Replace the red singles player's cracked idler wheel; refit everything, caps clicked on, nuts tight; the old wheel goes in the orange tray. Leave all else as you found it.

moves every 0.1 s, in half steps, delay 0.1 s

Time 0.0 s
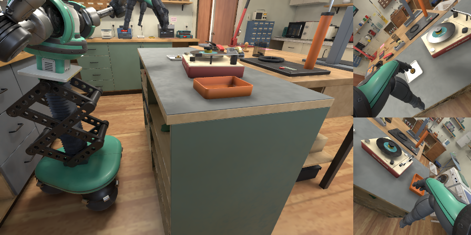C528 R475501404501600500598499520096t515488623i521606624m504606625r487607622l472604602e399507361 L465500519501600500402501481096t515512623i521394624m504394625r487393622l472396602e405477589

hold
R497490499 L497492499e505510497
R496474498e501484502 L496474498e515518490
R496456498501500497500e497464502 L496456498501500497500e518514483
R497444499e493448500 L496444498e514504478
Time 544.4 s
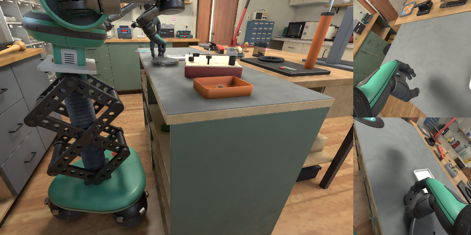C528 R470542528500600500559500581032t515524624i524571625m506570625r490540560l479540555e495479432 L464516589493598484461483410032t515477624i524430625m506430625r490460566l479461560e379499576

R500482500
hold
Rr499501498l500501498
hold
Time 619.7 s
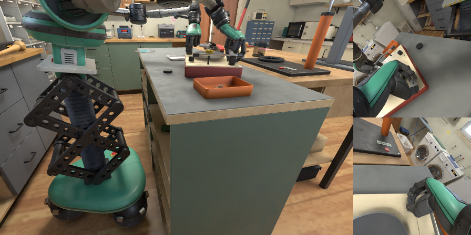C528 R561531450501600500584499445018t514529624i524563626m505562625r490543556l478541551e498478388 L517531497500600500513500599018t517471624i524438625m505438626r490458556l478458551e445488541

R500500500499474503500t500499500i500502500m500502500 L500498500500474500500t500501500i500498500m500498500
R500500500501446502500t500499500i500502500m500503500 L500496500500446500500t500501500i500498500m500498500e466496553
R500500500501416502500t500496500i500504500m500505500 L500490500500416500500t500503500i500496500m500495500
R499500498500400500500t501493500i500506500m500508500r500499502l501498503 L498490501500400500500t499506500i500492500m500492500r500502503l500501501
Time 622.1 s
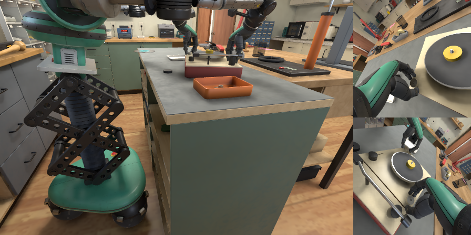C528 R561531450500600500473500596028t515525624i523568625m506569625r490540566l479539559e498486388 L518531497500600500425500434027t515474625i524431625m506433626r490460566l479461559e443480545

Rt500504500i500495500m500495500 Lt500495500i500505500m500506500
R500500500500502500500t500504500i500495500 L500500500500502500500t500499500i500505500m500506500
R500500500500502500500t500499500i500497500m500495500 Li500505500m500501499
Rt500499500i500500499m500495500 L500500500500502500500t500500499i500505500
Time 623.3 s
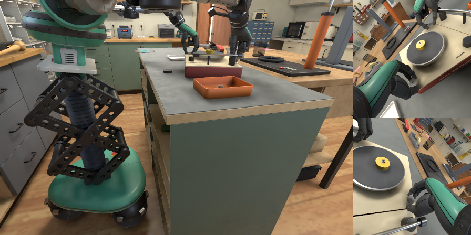C528 R561531450500600500559501581017t513530624i524563625m506562625r490540561l479540555e491482368 L517532497499600500402499519017t516470624i524439625m506438626r490460561l479460555e431482558

R498502501500592500500l500501498 L500500500500592500500l500500498
R499502503497594499500 L500500500500594500500r500499497l500499498
R499502503497598499500r500501498l500501498 L500500500498598501500
R499502503497604499500 L501500502497604499500
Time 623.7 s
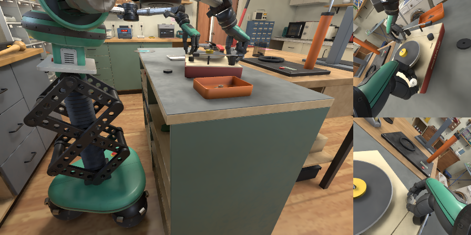C528 R561531450500600501598500518017t513530624i525562626m506562625r490540559l478541553e492479371 L517531497499600501441499581017t516471624i524439625m507438626r490459558l479459553e432487557

R501500502497610499500 L500498500497610499500t500471489r499499499l500499499e560512435
R501500502496612501500t507527489r499501499l500501499 L500498500500612500500
R501500502497586499500e524492581 L502498499500586500500
R501500502497542499500 L501498497500544500500r500499499l500500499
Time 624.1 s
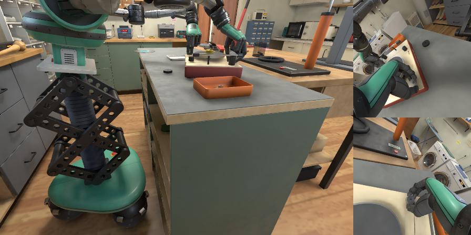C528 R561531450500600501585500448017t513530624i525562626m506561625r490541557l478542551e498479386 L517532497500600500509500600017t516471624i524439625m507438626r490458557l478458552e444489543

Rt508528489r500501499
R501500502498502501500
hold
Rt508527490i497486495m499490496r500501499 Lt500472490i498511497m498515494r500499500
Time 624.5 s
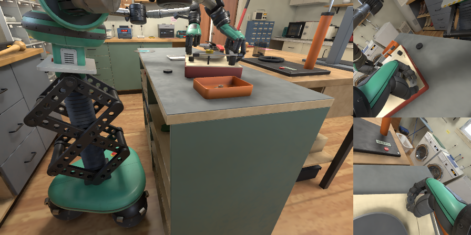C528 R561531450500600500583500444017t514530624i525562626m506561625r490542556l478542551e498478388 L517532497500600499515500599017t516471624i524439625m507438626r490458556l478459551e445488541

R501500502500498500500t504513496i498493498m500495498 L502498499501498502500t500486496i499505498m499507497
R501500502500494500500t499500500i501500500m501500500r500499500 L502498499501494502500t500501500i500500499m501500500r500501500
R501500502498486501500t499499500i500501500m500501500r500499501 L502498499500486500500i500499500m501499500r500501500
R501500502499476503500t500499500i500501500m500502500 L500498500502476499500t500501500i500498500m501498500
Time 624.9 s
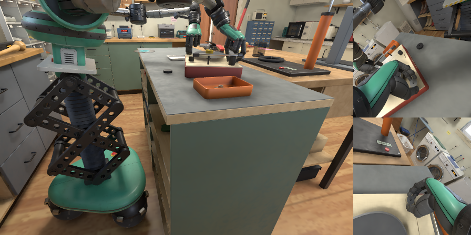C528 R561531450501600500584499446019t514528624i525563626m507562625r490542556l478542551e498478387 L518532497500600499512501599020t516473625i524438624m507437626r490458556l478459551e445488541

R501500502501452502500t500499500i500502500m500502500 L501496502502452499500t500500499i500498500m500498499
R500500500501422502500t500497500i500503500m500503500 L500492500503422501500t500502500i500497500m500497500e451494567
R499500498500402500500t501493500i500510500m500509500r500499504l500499501e473502424 L498490501500402500500t500506499i500491500m499492499r500502502l501502502e441482574
R497500499502398499500i499510499m500509500l501498505 L498494501500396500500t500505500i499490500m499493500r500501506l501502505
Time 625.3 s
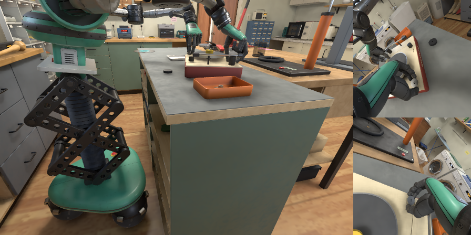C528 R561531450499600500599500485025t513525624i525566626m506565625r490542557l478542551e496479379 L518530497500600501470499595025t516475624i524435625m507434626r490458556l478459551e439489550

R500500500503400501500t501497500i499509499m500505500l500498504 L500498500499400498500i499495501r500501506l500501504
R502500499503404501500i499502500r500499505l501499506 L499500498499404498500l500500503
R502500499503406501500i500498500l500499504 L499500498500406500500r500500502l500499503e488478511
R502498499503408501500r500500504l501499504 L500506500500406500500t500499500i500501500r500500502
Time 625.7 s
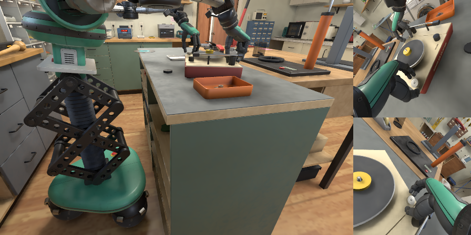C528 R561531450500600499585500553037t514521624i524575625m506572625r490540563l479540557e491481368 L517530497500600500415500553036t516479624i523428626m506428626r490460562l478460556e430482560

R502498499502408499500i500498500r500500502 L500510500500406500500r500500502l500500502
R502500499502406499500 L500508500502404499500r500500502
R501500502500404500500e525514551 L502502499502402499500r500500502
R501498502500400500500 L502500499502398499500l501500501
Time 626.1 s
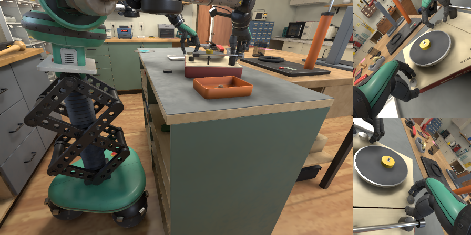C528 R561531450500600500533500594036t515521624i524572625m506572625r490540566l479539560e492484370 L517532497500600500401500489035t516478624i523428626m506428626r490460565l478460558e432480558

R501496502500396500500 L501498502501396502500
R498500501503422501500 L500498500501424502500
R497500502 L498500501501464502500l500501501
R497498499500492500500
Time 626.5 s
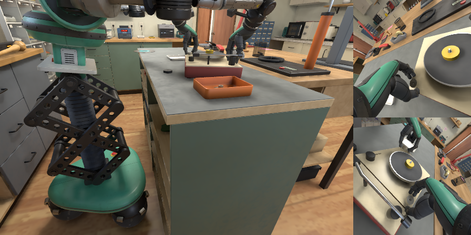C528 R561531450500600501474499596036t515521624i524572625m506572625r490540566l479539560e498486387 L518531497501600499424500435035t516478624i523428626m506428626r490460566l479460559e442480546

L497498499
hold
Rt500501500 Lt499499500i500502500m500502500
Rt500505500i500496500m500496500 Lt499495500i500506500m500505500
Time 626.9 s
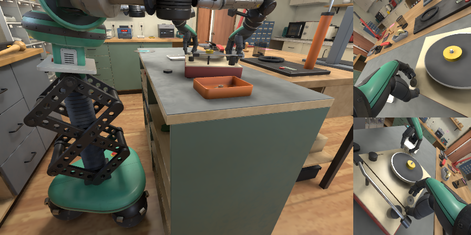C528 R561531450500600501473499596036t515521624i524572625m506572625r490540566l479539560e498486388 L518531497500600500425500434035t516478624i523428626m506428626r490460566l479461560e442480545

Li500506500m500506500
R499500498499502498500t500505500i500496500m500496500 Lt500496500i500507500m500506500
Rt500505500i500496500m500496500 L498500501500502500500t500496500i500506500m500506500
R500500500500502500500t500505500i500496500m500496500 L500500500t500496500i500507500m500506500
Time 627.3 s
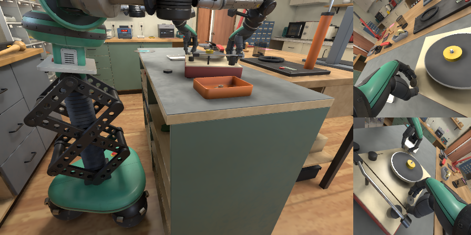C528 R561531450501600500474500596026t515527624i524568625m506568625r490540566l479539560e498486387 L518531497500600500425500434023t515473624i524436626m506435626r490460566l479461560e442480545

Rt500505500i500495500m500496500 L500500500500502500500t500499500i500503499m500501499
R498498501500502500500t500499500i500495500m500495500 L499500498500502500500t501489497i499507497m500505497r500500499l500500499
R498500501500504500500i500501500 L497500499500504500500t502478493i498511496m499510495r500500497l501500497
R500500500500532500500t501504499i500499500m500499500e490494461 L499500498500532500500t503472489i498514495m499513494e484494523
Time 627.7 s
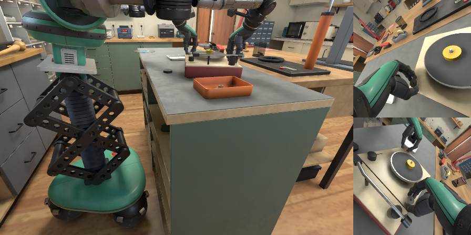C528 R561531450500600500475500597021t514527625i524564626m506563625r490540566l479539560e498486387 L518532497500600500424500435019t515471624i524438625m506437625r490460565l478461559e442480546

R501500497498572501500t502517496i499494498m500496498r500501499l500501499 L500500500500572500500r500500497l501499497
R498498497500596500500t503527491i498488496m499492496r500500497l500500497 L498498501500596500500i498514495m500513495r500500497l501499497
R497500499502600499500t504530489i498485495m499487494l501500497 L498498501498600501500i497514495r500500497e449508557
R497500502502598499500r500500497l501500497 L499500503498598501500r500500497l500500498
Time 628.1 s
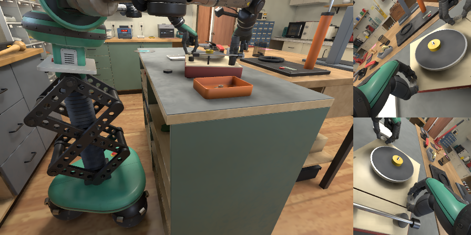C528 R561531450500600499525501597017t513531624i524564625m506563625r490540564l479539558e494485375 L517532497500600500402500480017t516470624i525439625m506437625r490460561l479460555e436480554

R497498502500594500500t506528489i498485495r500500497l501501497e483474468 L501500502497596499500e467504530
R498500501500592500500i497485495r500500497 L501500502497594499500t502474490m499514494r500499497l500500498
R499500503500592500500r500500497l500500498 L499500503497592499500
R499500503499594498500t507528489r500501497l500500498e511502519 L498500501497594499500
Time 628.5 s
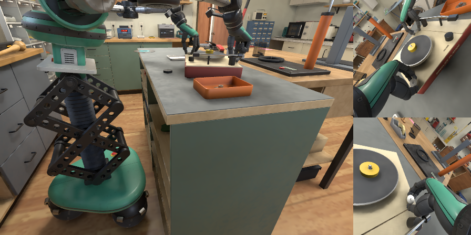C528 R561531449500600500580500560016t513531624i524563625m506562625r490540560l479540554e490480367 L517532497499600500411499546017t516470624i524439625m506438625r491459558l479460553e430482560

R499500503497598499500 L501500502498598501500r499499499l500499499
R499500503497604499500 L501500502498604501500
R501500502497608499500r499501498l500501499 L501498502497608499500e555516438
R501500502497612499500e532492590 L501498502497612499500t500473490r500499499l500499499
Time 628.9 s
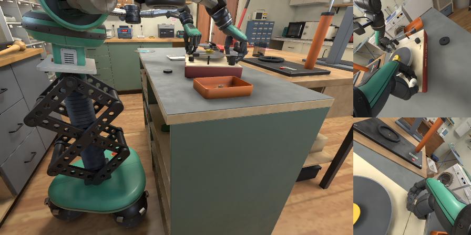C528 R561531449500600501600500493017t513531624i524563625m506562625r491541558l479540553e493480373 L517532497500600500463499593017t516470624i524439625m506438625r490458557l479459552e434488555

R501498502497594499500e525488582 L502498499500592500500
R501498502497552499500t507528489r500501499l500501499 L502498499500550500500
R503498501497518499500 L502498499500516500500
hold
